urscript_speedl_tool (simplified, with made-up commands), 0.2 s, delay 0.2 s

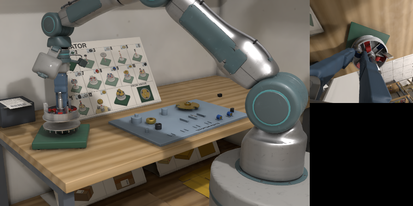R -294 349 1161, 1 99 -11, 11 -12 -99, 19. Base. Camera 460, 0 28 96, 100 -1 0

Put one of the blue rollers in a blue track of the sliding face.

speedl(in_tool([0.007, 0.010, -0.096, 0.00, 0.00, 0.00]), a=5)
rq_move(202)
set_base([0.000, 0.000, 0.00])
